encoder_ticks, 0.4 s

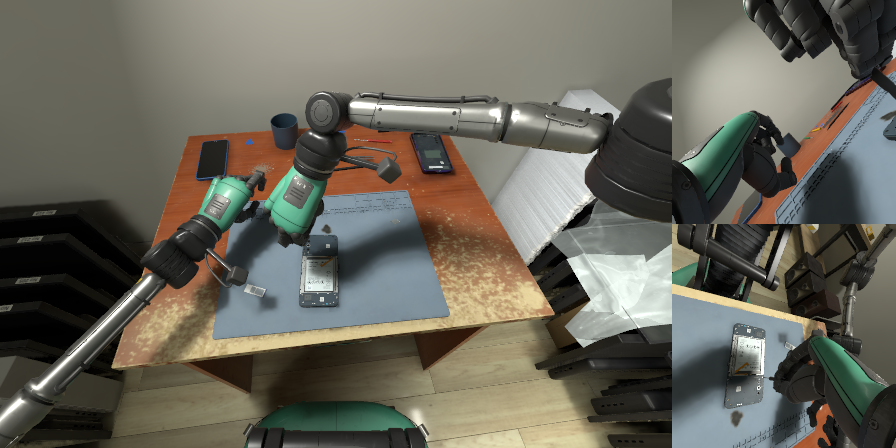R joints 95 18 -97 87 114 -69 -91, 437 60 845, 24 7 -97, -84 52 -17, 0, tips 15 36 125, 21 47 122, 4 52 123, -9 33 67, -19 34 62. L joints 4 39 -20 109 -20 -3 45, 555 162 822, 74 -24 -63, -53 37 -76, 11, tips 17 -29 106, 18 -65 108, 7 -44 74, -10 -40 66, -21 -39 60. Torso joints 217. Base. Head 0 44. Camera 148 0 1258, 60 0 -80, 0 -100 0
3126,2258,939,3033,3342,1268,1011,0,15,36,125,21,47,122,4,52,123,-9,33,67,-19,34,62,2095,2488,1824,3293,1825,2011,2564,11,17,-29,106,18,-65,108,7,-44,74,-10,-40,66,-21,-39,60,217,0,0,2048,2050,2548

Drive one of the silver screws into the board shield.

3147,2289,911,3093,3309,1362,1182,0,15,41,123,21,46,121,4,50,122,-9,32,68,-19,33,63,2096,2488,1824,3293,1825,2011,2564,11,17,-28,106,18,-65,108,7,-44,74,-10,-40,66,-21,-39,60,217,0,0,2048,2050,2547
